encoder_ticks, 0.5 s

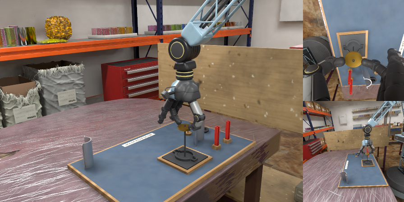R joints -39 40 -28 101 24 45 12, 701 205 156, 0 -2 -100, 97 -23 0, 43, tips 0 -34 159, 30 105 172, 0 32 161, -30 107 171. Torso joints 510. Base. Camera 200 962 523, 63 -72 -29, -76 -65 -3
1607,2502,1727,3198,2321,2564,2190,43,0,-34,159,30,105,172,0,32,161,-30,107,171,510,0,0,2048

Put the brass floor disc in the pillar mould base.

1636,2559,1767,3208,2350,2489,2167,28,0,-25,155,30,105,172,0,18,155,-30,107,170,510,0,0,2048
